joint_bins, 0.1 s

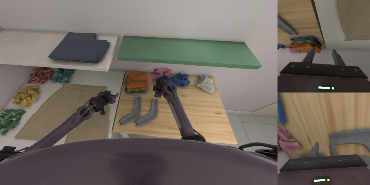R joints 11 2 -12 83 -12 -83 -50, 537 -147 67, 18 -2 -98, -95 26 -18, 34. L joints -5 44 -31 108 -4 -34 44, 514 189 112, 74 -20 -65, 27 96 1, 60. Torso joints 860. Base. Head 0 58. Camera 124 1 756, 53 0 -85, 0 -100 0

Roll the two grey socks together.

129 125 131 125 126 125 126 79 128 128 128 128 128 128 128 138 128 128 128 128 128 128
